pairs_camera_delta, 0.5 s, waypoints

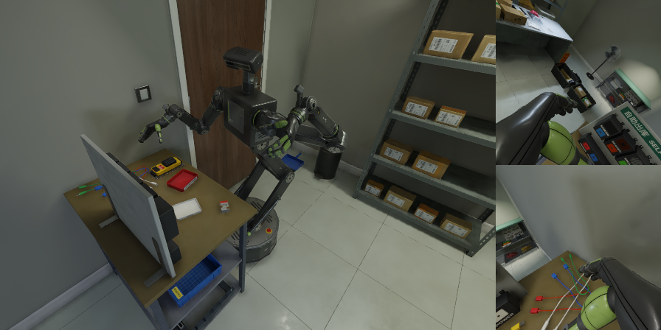R -540 -136 1325, -10 97 -24, -99 -8 7, 96, tips 15 -12 123, 21 106 124, 4 106 125, -13 107 122, -28 104 102. L 62 -92 852, -94 35 6, -24 -75 62, 96, tips 15 12 123, 21 -106 124, 4 -104 125, -13 -107 122, -28 -104 102. Base. Camera 909, 3 -80 -60

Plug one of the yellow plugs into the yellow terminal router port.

R: position x=+0 y=+0 z=+0 thumb thumb_x=+0 thumb_y=+0 thumb_z=+0 index index_x=+0 index_y=+0 index_z=+0 ring ring_x=+0 ring_y=+0 ring_z=+0 little little_x=+0 little_y=+0 little_z=+0 | L: position x=+0 y=+0 z=+0 grip=-25 index index_x=-6 index_y=+0 index_z=+0 middle middle_x=+2 middle_y=+61 middle_z=-50 ring ring_x=+2 ring_y=+67 ring_z=-51 little little_x=+6 little_y=+66 little_z=-40 | base forward=+0 left=+0 turn_left=+0.0
